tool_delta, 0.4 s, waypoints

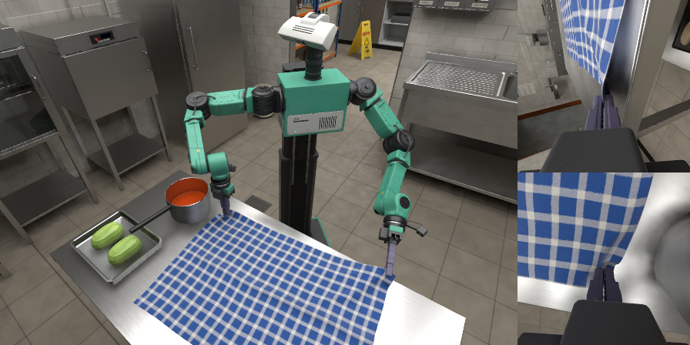R -158 801 796, 2 100 -2, -87 2 50, 2. L 361 800 516, -32 43 -85, 14 90 40, 2. Camera 831, -3 61 79, 100 4 0

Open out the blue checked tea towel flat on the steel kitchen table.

R479500511500500500498 L496518484498503502498
